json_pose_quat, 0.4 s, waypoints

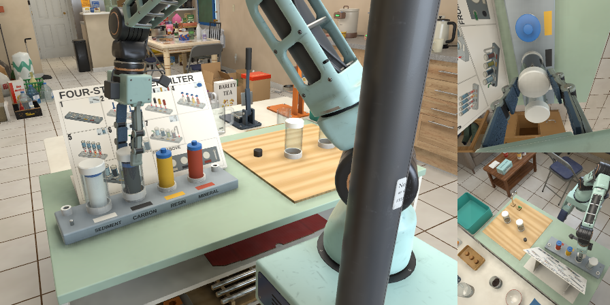R 507 253 150, -3 14 -99, -97 -24 0, 54. Base. Camera -299 415 483, 81 -43 -39, -47 -88 -2
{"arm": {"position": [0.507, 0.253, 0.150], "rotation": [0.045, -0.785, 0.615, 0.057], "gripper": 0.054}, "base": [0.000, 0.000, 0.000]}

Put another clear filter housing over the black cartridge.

{"arm": {"position": [0.507, 0.253, 0.149], "rotation": [0.062, -0.448, 0.891, 0.033], "gripper": 0.045}}
